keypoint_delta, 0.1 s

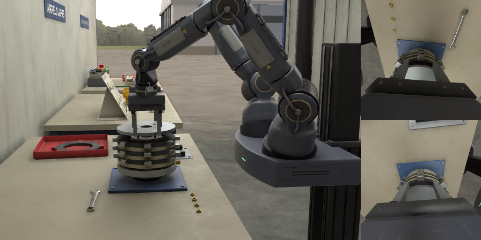R -126 275 1521, 1 100 -8, 99 0 11, 63. L -104 277 1317, 0 100 8, -99 1 -11, 63. Base. Camera 1289, 0 18 98, 100 0 0

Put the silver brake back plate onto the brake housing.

R502502490506500492497500491 L502500506501499510492500509 B500500500
